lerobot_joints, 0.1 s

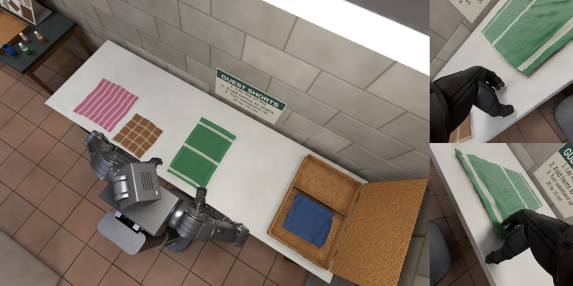R joints 20 47 -98 108 -24 -49 83, 238 -121 28, -4 -3 -100, 88 47 -5, 52, tips 13 -1 105, 15 81 106, 4 46 88, -11 46 91, -22 54 89. L joints 22 56 -100 112 -21 -59 108, 237 215 37, -10 0 -100, -100 0 10, 43, tips 12 -11 105, 18 -67 105, 4 -67 106, -10 -68 102, -24 -69 92. Torso joints 934. Base. Camera 94 -281 1583, 30 16 -94, 54 -84 3
{"right_j1.pos": 20.1, "right_j2.pos": 46.6, "right_j3.pos": -98.0, "right_j4.pos": 108.1, "right_j5.pos": -23.6, "right_j6.pos": -49.5, "right_j7.pos": 83.0, "right_grip.pos": 64, "right_thumb_x.pos": 12.6, "right_thumb_y.pos": -0.8, "right_thumb_z.pos": 105.2, "right_index_x.pos": 14.9, "right_index_y.pos": 80.6, "right_index_z.pos": 106.0, "right_middle_x.pos": 4.2, "right_middle_y.pos": 46.2, "right_middle_z.pos": 88.2, "right_ring_x.pos": -11.5, "right_ring_y.pos": 45.9, "right_ring_z.pos": 90.7, "right_little_x.pos": -22.1, "right_little_y.pos": 54.3, "right_little_z.pos": 89.3, "left_j1.pos": 21.6, "left_j2.pos": 56.3, "left_j3.pos": -100.4, "left_j4.pos": 112.2, "left_j5.pos": -21.4, "left_j6.pos": -59.3, "left_j7.pos": 107.6, "left_grip.pos": 54, "left_thumb_x.pos": 12.4, "left_thumb_y.pos": -11.4, "left_thumb_z.pos": 104.5, "left_index_x.pos": 18.0, "left_index_y.pos": -67.3, "left_index_z.pos": 105.3, "left_middle_x.pos": 3.6, "left_middle_y.pos": -67.5, "left_middle_z.pos": 105.5, "left_ring_x.pos": -10.3, "left_ring_y.pos": -67.9, "left_ring_z.pos": 102.0, "left_little_x.pos": -23.6, "left_little_y.pos": -69.0, "left_little_z.pos": 91.8, "t1.pos": 934.0, "forward.pos": 0.0, "left.pos": 0.0, "turn_left.pos": 0.0}

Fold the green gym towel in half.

{"right_j1.pos": 20.1, "right_j2.pos": 46.6, "right_j3.pos": -98.0, "right_j4.pos": 108.1, "right_j5.pos": -23.6, "right_j6.pos": -49.5, "right_j7.pos": 83.0, "right_grip.pos": 76, "right_thumb_x.pos": 12.6, "right_thumb_y.pos": -10.1, "right_thumb_z.pos": 103.6, "right_index_x.pos": 13.0, "right_index_y.pos": 89.0, "right_index_z.pos": 104.0, "right_middle_x.pos": 5.0, "right_middle_y.pos": 37.2, "right_middle_z.pos": 64.0, "right_ring_x.pos": -8.3, "right_ring_y.pos": 33.7, "right_ring_z.pos": 58.2, "right_little_x.pos": -18.1, "right_little_y.pos": 32.1, "right_little_z.pos": 52.7, "left_j1.pos": 21.6, "left_j2.pos": 56.3, "left_j3.pos": -100.4, "left_j4.pos": 112.2, "left_j5.pos": -21.4, "left_j6.pos": -59.3, "left_j7.pos": 107.7, "left_grip.pos": 54, "left_thumb_x.pos": 12.5, "left_thumb_y.pos": -11.4, "left_thumb_z.pos": 104.5, "left_index_x.pos": 17.2, "left_index_y.pos": -66.7, "left_index_z.pos": 105.2, "left_middle_x.pos": 3.6, "left_middle_y.pos": -67.3, "left_middle_z.pos": 105.5, "left_ring_x.pos": -10.3, "left_ring_y.pos": -68.1, "left_ring_z.pos": 102.1, "left_little_x.pos": -23.5, "left_little_y.pos": -69.2, "left_little_z.pos": 91.7, "t1.pos": 934.0, "forward.pos": 0.0, "left.pos": 0.0, "turn_left.pos": 0.0}
